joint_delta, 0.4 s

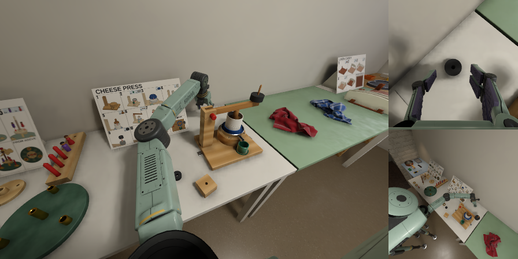R joints -3 92 75 58 101 77 -9, 897 -360 67, 31 -32 -89, -72 -70 0, 73. Torso joints 588. Base. Head -21 40. Camera 235 -30 507, 71 -27 -64, -36 -93 0

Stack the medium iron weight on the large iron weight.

R517488508471506482513500 B500500500
